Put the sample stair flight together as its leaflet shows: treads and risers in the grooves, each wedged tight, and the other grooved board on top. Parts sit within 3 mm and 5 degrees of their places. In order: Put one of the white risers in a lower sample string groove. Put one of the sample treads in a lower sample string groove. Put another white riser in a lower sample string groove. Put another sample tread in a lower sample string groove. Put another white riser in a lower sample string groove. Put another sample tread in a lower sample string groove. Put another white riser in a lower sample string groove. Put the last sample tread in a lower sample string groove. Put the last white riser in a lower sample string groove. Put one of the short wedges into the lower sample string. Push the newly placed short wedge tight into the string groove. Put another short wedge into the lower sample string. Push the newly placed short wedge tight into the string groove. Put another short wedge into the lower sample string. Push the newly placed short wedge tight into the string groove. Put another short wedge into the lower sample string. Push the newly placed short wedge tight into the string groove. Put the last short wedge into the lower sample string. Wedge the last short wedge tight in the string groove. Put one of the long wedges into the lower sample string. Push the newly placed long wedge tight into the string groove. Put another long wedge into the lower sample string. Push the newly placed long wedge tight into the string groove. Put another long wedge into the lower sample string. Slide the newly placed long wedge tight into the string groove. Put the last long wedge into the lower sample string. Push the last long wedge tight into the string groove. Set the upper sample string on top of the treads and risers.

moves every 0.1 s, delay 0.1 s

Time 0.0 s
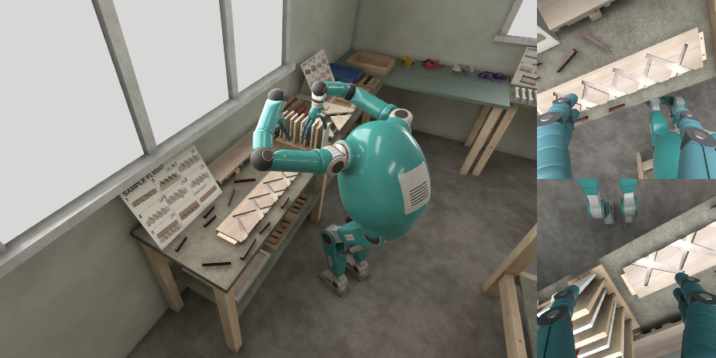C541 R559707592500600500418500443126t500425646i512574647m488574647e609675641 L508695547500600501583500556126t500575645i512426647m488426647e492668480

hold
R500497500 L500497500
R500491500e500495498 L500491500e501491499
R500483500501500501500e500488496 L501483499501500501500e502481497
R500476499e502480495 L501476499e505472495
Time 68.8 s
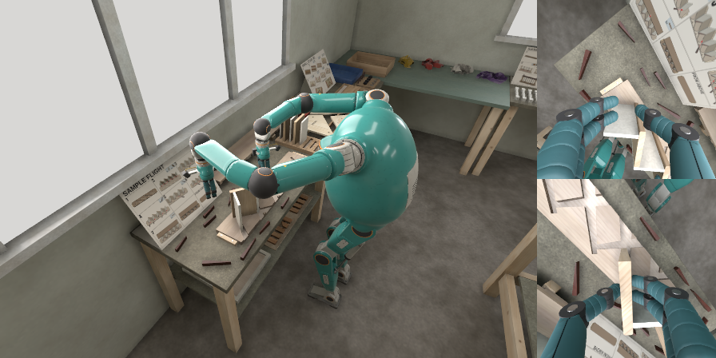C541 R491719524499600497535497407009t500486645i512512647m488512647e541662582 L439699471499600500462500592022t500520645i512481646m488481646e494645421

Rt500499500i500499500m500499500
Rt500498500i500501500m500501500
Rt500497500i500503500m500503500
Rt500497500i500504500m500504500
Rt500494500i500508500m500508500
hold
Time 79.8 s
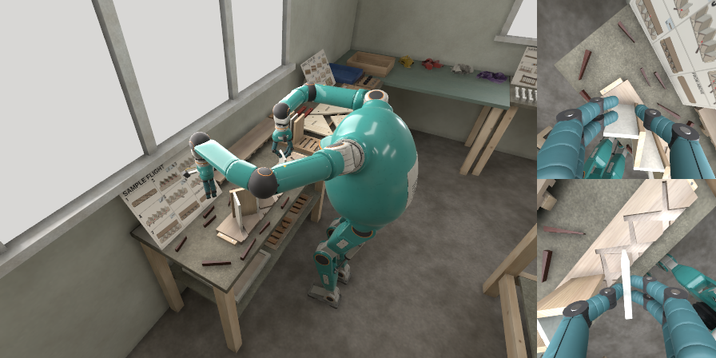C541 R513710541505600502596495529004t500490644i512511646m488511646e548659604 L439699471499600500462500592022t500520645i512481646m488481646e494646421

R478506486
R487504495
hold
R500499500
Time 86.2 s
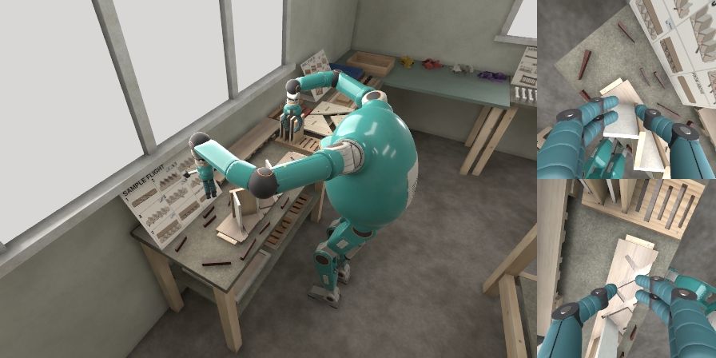C541 R530708601502600501598498482024t500479645i512520646m488520646e588657643 L439699471499600500462499592022t500520645i512481646m488481646e494646420

R513500531500506500500
R513501531501507500500
R513501531501506501500
R513500531500506501500
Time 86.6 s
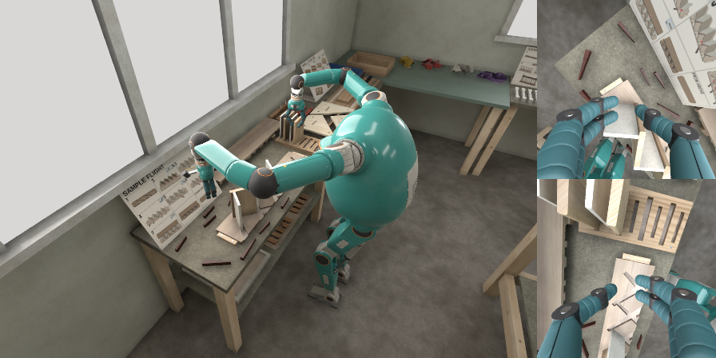C541 R536708615501600501596499472024t500479645i512520646m488520646e601655647 L439699471499600500462499592022t500520645i512481646m488481646e494646420

R513500531500506500500
R512501531500507500500
R512501531500507500500
R512500531501506500500
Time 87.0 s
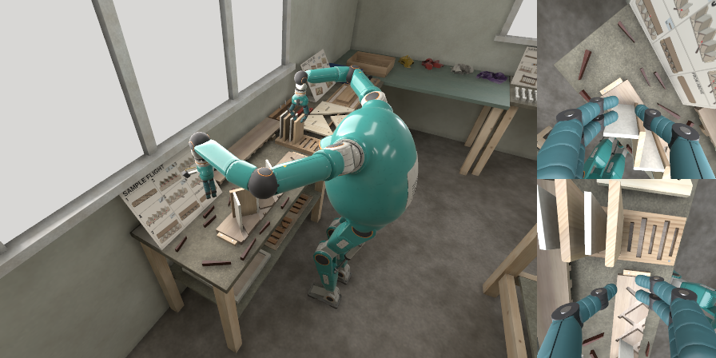C541 R542709631501600500592499461024t500479645i512520646m488520646e614653649 L439699471499600500462499592022t500520645i512481646m488481646e494646420

R512501531501506500500
R511501531500506501500e518494500
R510501532500506501500e515492499
R507501531501506500500
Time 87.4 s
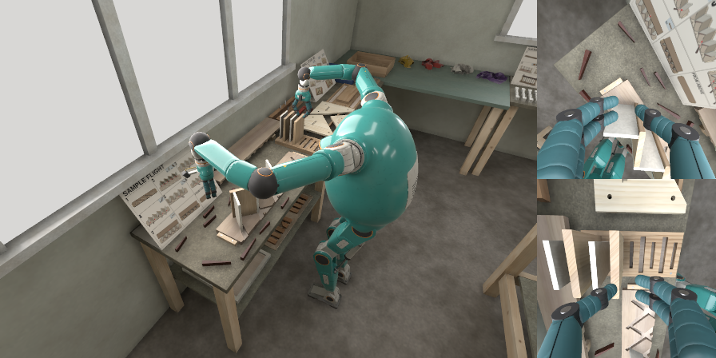C541 R547709643500600501589500454024t500479645i512520646m488520646e620652649 L439699471499600500462499592022t500520645i512481646m488481646e494646420

R501504522501505500500
R496507512
R496504506500501500500
hold
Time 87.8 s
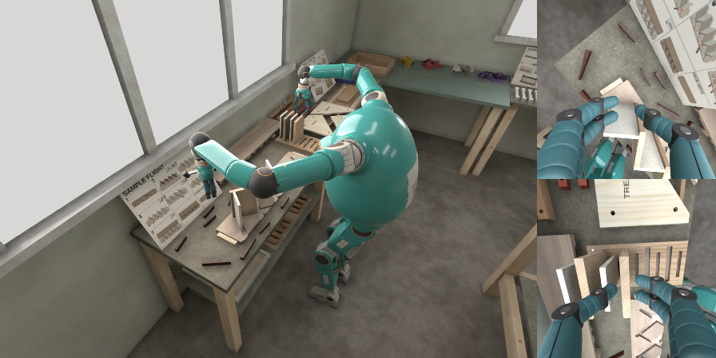C541 R547711652500600501586500449024t500479645i512520646m488520646e621652649 L439699471500600500462500592022t500520645i512481646m488481646e494645421

hold
hold
hold
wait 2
R500507499
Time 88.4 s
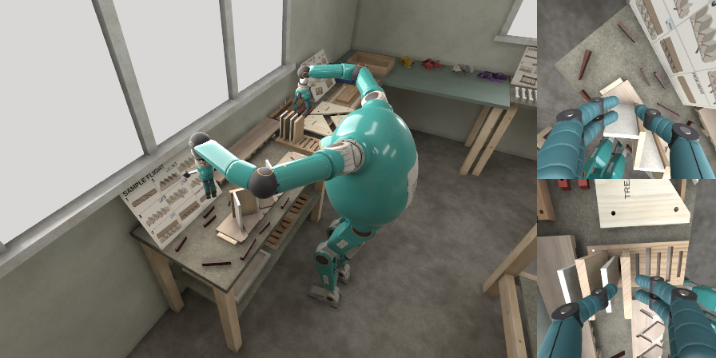C541 R547711652500600501586500449024t500479645i512520646m488520646e621652649 L439699471499600500462500592022t500520645i512481646m488481646e494645421

R501513499
R501515499
R500512499
R500511500
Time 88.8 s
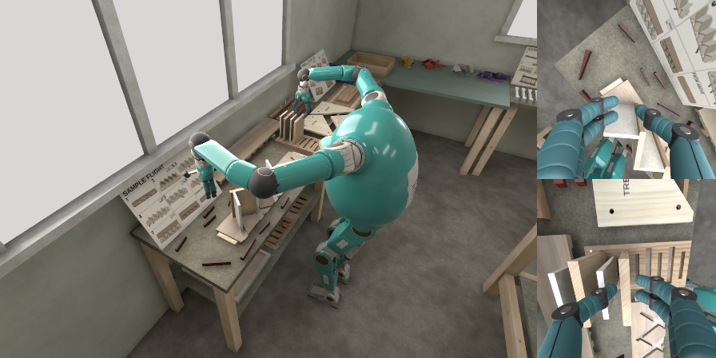C541 R547716651500600501586500449024t500479645i512520646m488520646e621654649 L439699471499600500462500592022t500520645i512481646m488481646e494645421

R500509500
R500505500
hold
hold
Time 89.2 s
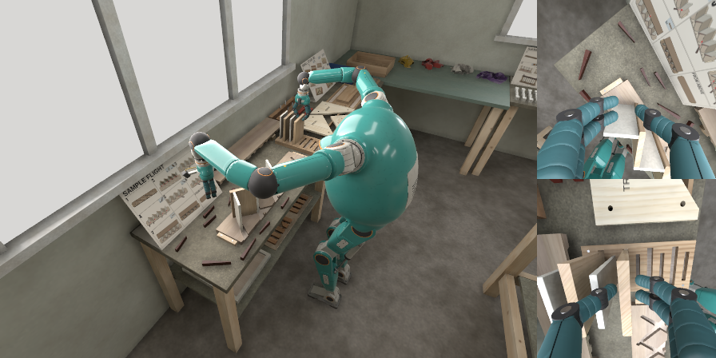C541 R547719651500600501586500449024t500479645i512520646m488520646e621655649 L439699471499600500462500592022t500520645i512481646m488481646e494645421

R499500501t500503500i500496500m500497500
R498500502i500495500m500496500
Rt500503500
Rt500503501i500495500m500496500
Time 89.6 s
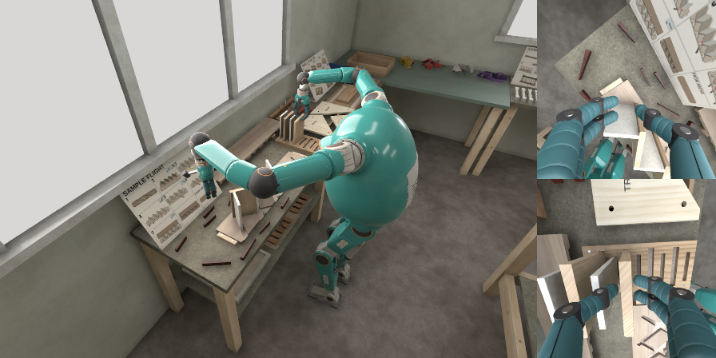C541 R547719652500600501586500449019t500481645i512517647m488517646e621655649 L439699471499600500462500592022t500520645i512481646m488481646e494645421

Rt500503501i500495500m500496500
Rt500504500i500495500m500496500
Rt500505500i500498500m500496500
Rt500500499i500500499m500496501
Rt500509497i500492497m500494498
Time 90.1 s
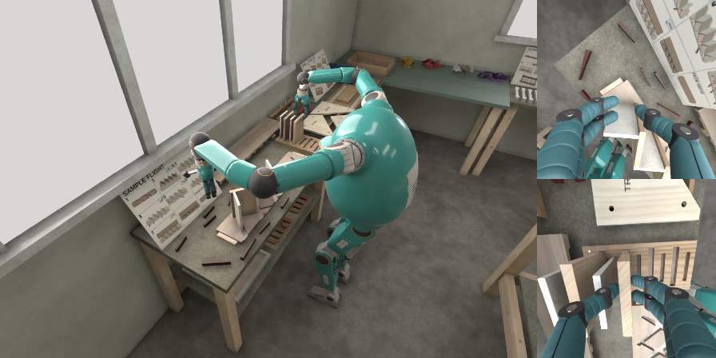C541 R546719652500600501586500449012t500484646i512513647m488513647e621655649 L439699471499600500462499592022t500520645i512481646m488481646e494645421

Rt500518491i500485493m500487494
Rt500526487i500480491m500482490
hold
Rm500482491
hold
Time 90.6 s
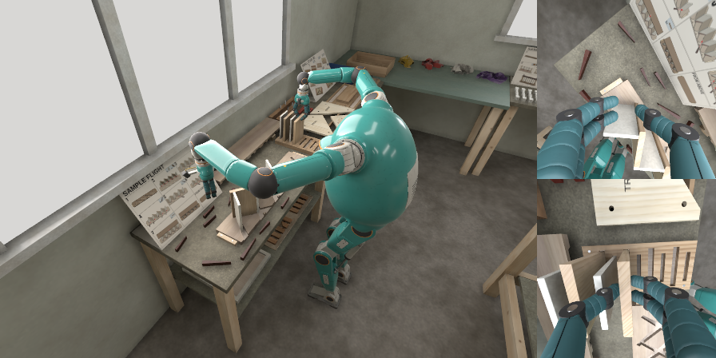C541 R547719652500600501586500449009t500486645i512512646m488512646e621655649 L439699471499600500462500592022t500520645i512481646m488481646e494645421

hold
hold
R501490498500500499500
R502481495
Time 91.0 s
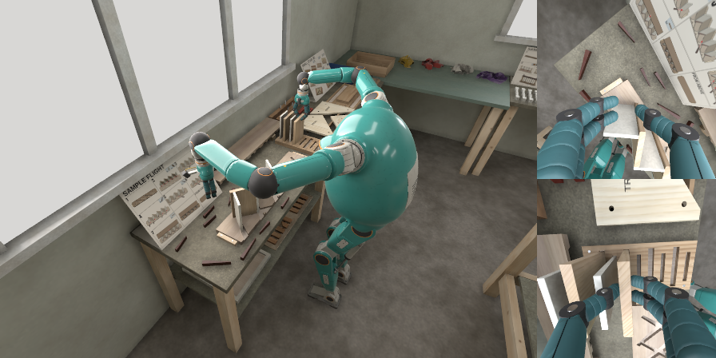C541 R547719652500600501586500449009t500486645i512512646m488512646e621655649 L439699471499600500462499592022t500520645i512481646m488481646e494645421

R500477487499500499500
R497479479499500498500
R489487468499500498500
R481496459499500498500
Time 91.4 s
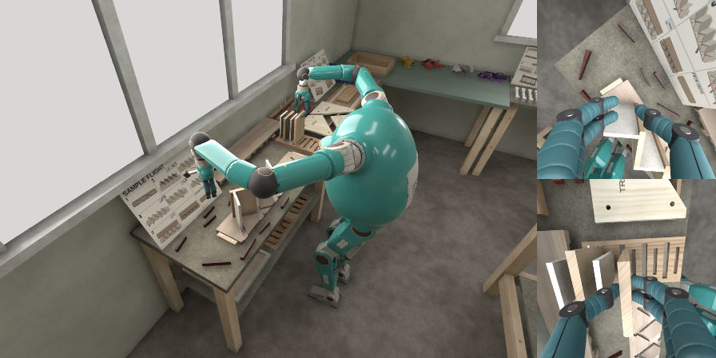C541 R546710644503600500586498449009t500486645i512512646m488512646e617653649 L439699471499600500462499592022t500520645i512481646m488481646e494645421

R478499455
R478499454499501499500e468504496
R482500452498505499500e469503495
R487500451499509500500
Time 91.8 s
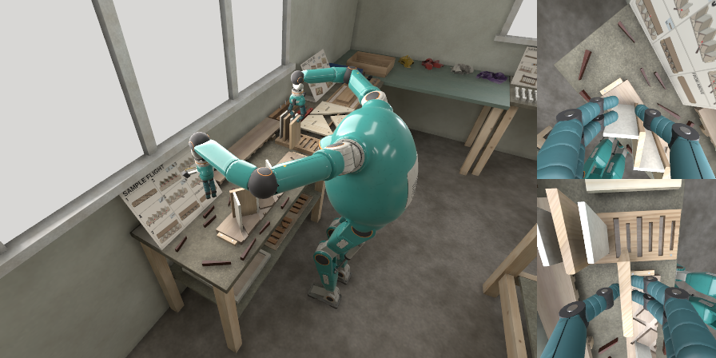C541 R537709627505600500586496448009t500486645i512512646m488512646e606655648 L439699471499600500462500592022t500520645i512481646m488481646e494645421

R491500450499513501500
R494499449499515501500
R495500449499516500500
R495500449499516500500
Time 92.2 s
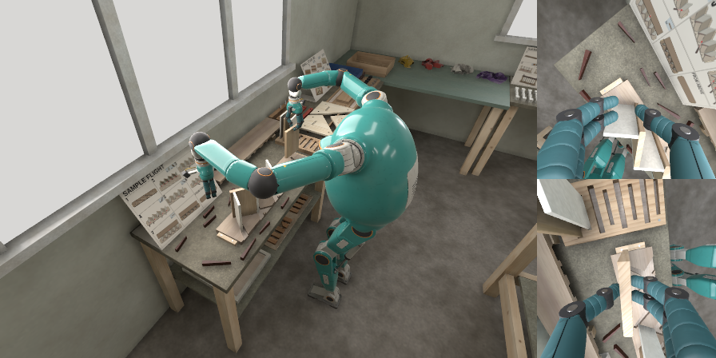C541 R533710602504600498573496432009t500486645i512512646m488512646e591658643 L439699471499600500462500592022t500520645i512481646m488481646e494645420

R494499449499516501500
R494500449500516501500
R495500449500516501500e465500479
R494500449499516500500e465499476
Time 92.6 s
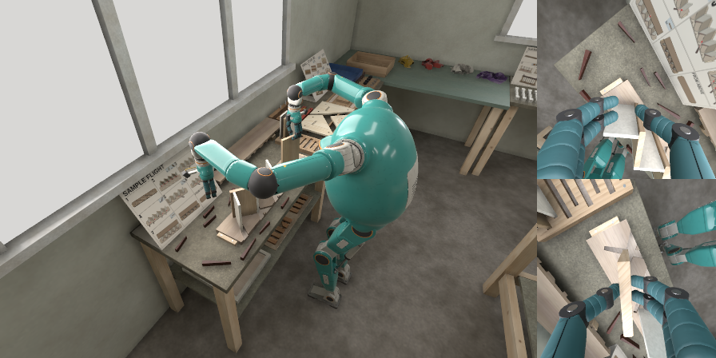C541 R530710582502600497557497418009t500486645i512512646m488512646e579659638 L439699471499600500462500592022t500520645i512481646m488481646e494646420

R489501452499515500500
R484503457499513501500
R480504470500508501500
R480505484
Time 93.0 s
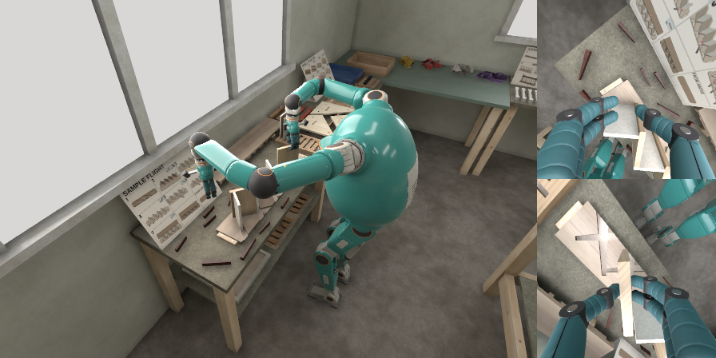C541 R524711559501600497536497407009t500486645i512512646m488512646e561660623 L439699471499600500462500592022t500520645i512481646m488481646e494646421

R487504494
hold
hold
hold
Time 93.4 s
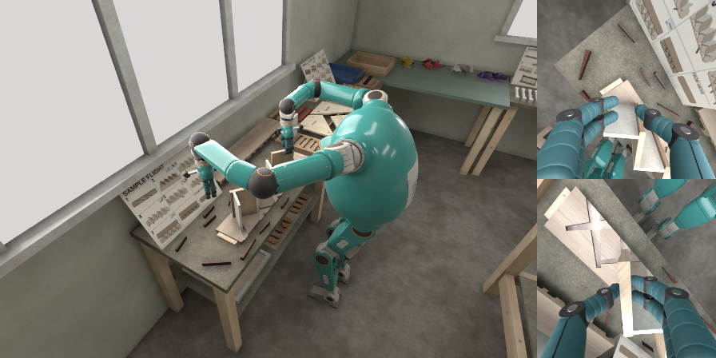C541 R520712556501600497535497406009t500486645i512512646m488512646e559660621 L439699471499600500462500592022t500520645i512481646m488481646e494645421

hold
Ri500481492m500481490
hold
hold
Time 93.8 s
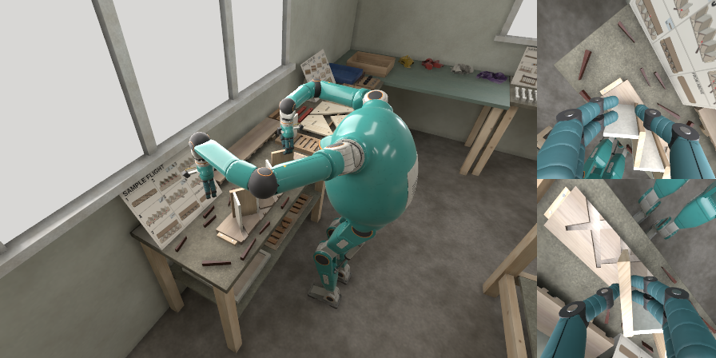C541 R520712556501600497535497406009t500486645i512512646m488512646e559660621 L439699471499600500462499592022t500520645i512481646m488481646e494645420

R500505499501501501500
R501511497502501501500
R500513498
R498512499
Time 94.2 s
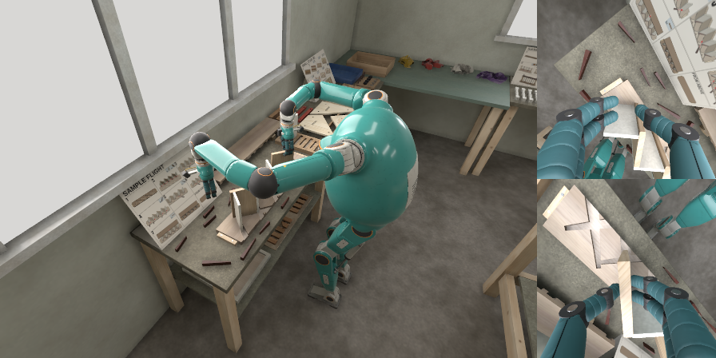C541 R520716556500600499534499406009t500486645i512512646m488512646e559662620 L439699471499600500462500592022t500520645i512481646m488481646e494645420

R492507501
R488502501499501500500
R487499500
R489499497
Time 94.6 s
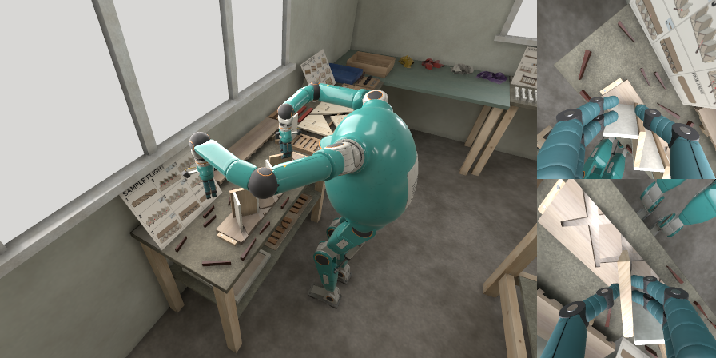C541 R516718556500600498533498406009t500486645i512512646m488512646e558664619 L439699471499600500462500592022t500520645i512481646m488481646e494645421

R490500496
R490500497
R490499496
R490499496
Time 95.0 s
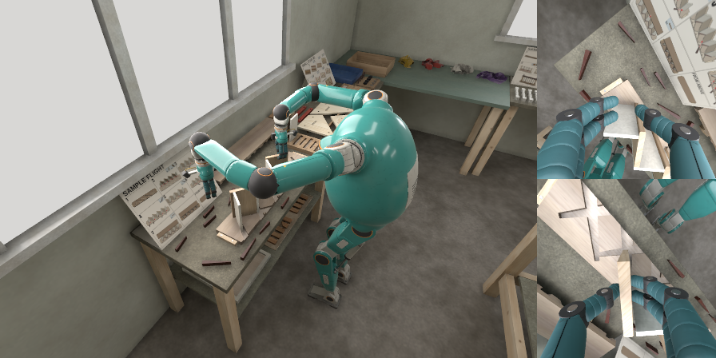C541 R512719555500600498533498406009t500486645i512512646m488512646e556664616 L439699471499600500462500592022t500520645i512481646m488481646e494645420

R492500496
R494501497
R497502498501499501500
R499502498
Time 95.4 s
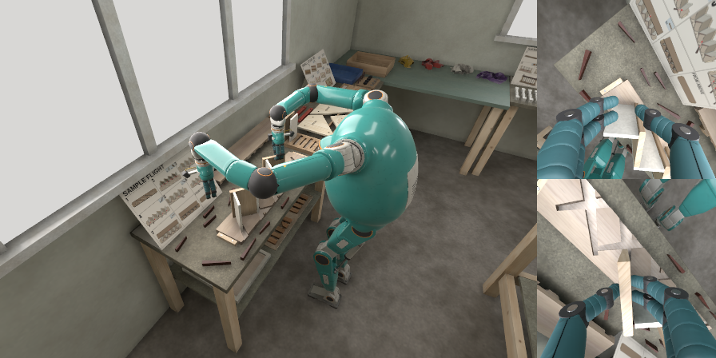C541 R508719553500600498533498406009t500486645i512512646m488512646e554664614 L439699471499600500462500592022t500520645i512481646m488481646e494645421

hold
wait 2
R500502500500500500500t500512495i500490497m500490496
Rt500499500i500499500m500499500
Rt500498500i500501500m500501500
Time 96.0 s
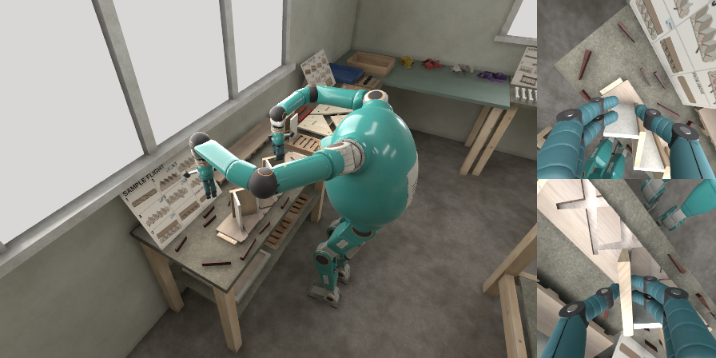C541 R509719552500600499534499406009t500485645i512512646m488512646e553664613 L439699471499600500462500592022t500520645i512481646m488481646e494646421

R499501500t500498500i500503500m500503500
R499501500t500497500i500504500m500504500
Rt500494500i500509500m500508500
Ri500507500
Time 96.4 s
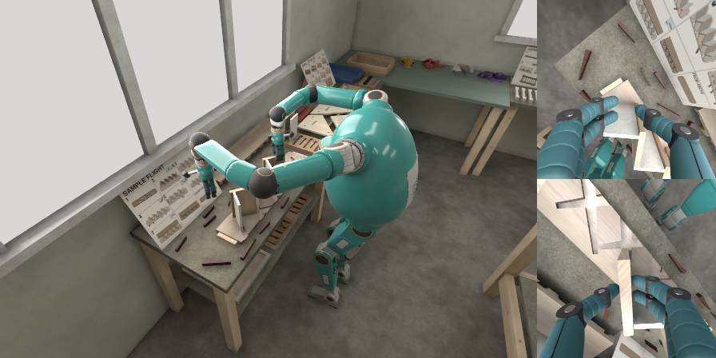C541 R508719552500600499534499406016t500482645i512515647m488515646e553664613 L439699471499600500462500592022t500520645i512481646m488481646e494646420

Rt500497500
hold
hold
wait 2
R500488500t500502500i500498500m500499500
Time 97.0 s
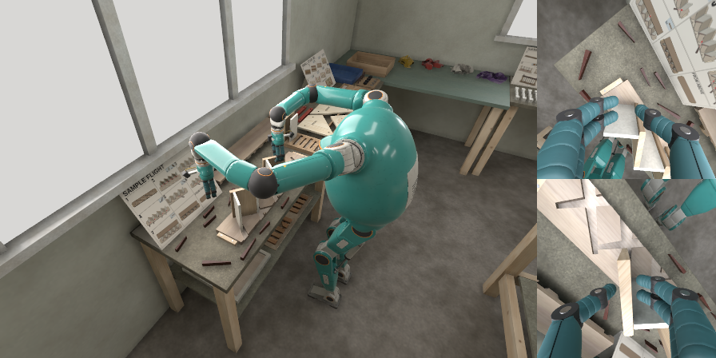C541 R508719552500600499534499406027t500477645i512521647m488521646e553664613 L439699471499600500462499592022t500520645i512481646m488481646e494645420

R500477499t500510497i500492498m500493498
R498474496t500502500i500498500m500499500
R497477496500499499500t500510497i500492498m500492498
R501485509500497499500t500498502i500501501m500500501
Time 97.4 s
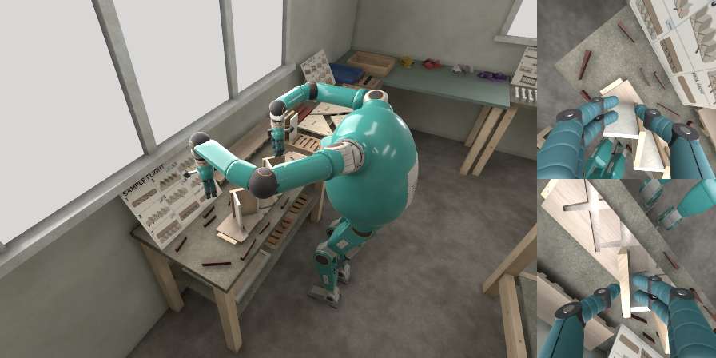C541 R508709551500600499535499406017t500483644i512517646m488518646e552658612 L439699471499600500462499592022t500520645i512481646m488481646e494645420

R506495523500495500500t500505499i500495499m500496499
R509500530500494500500t500496502i500503501m500502501e517498523
R510500531500494500500e518497523
R511501530500495500500i500503501m500502501
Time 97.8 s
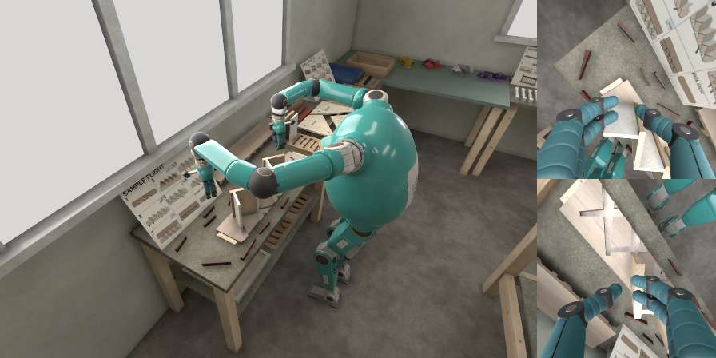C541 R511708563500600499543499410016t500483645i512516646m488516646e559657621 L439699471499600500462499592022t500520645i512481646m488481646e494645420

R510501530501495500500
R510500530501495500500
R510501530500495500500
R510501530500495500500
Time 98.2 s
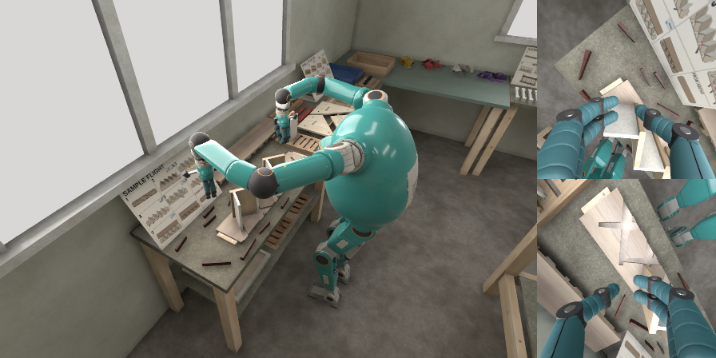C541 R516708576500600499549499413018t500482646i512517647m488517646e568658630 L439699471499600500462499592022t500520645i512481646m488481646e494645420

R510500530500495500500
R510500530501495499500
R510500530501495499500
R511501530500495500500
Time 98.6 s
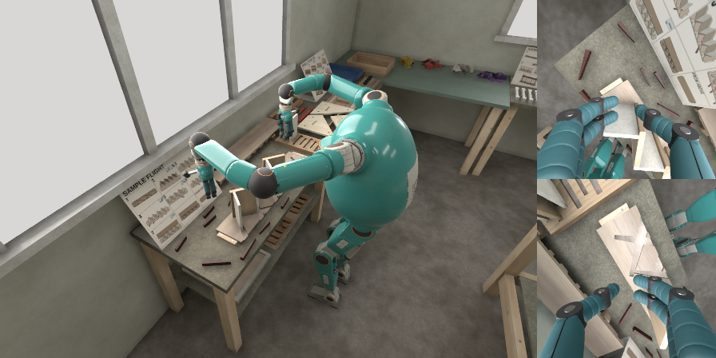C541 R520708588500600500555500417018t500482646i512517647m488517646e575657635 L439699471499600500462499592022t500520645i512481646m488481646e494645420

R511500530500495500500
R510500530500495500500
R510500530500495500500e523495511
R510501530501495500500e523494510
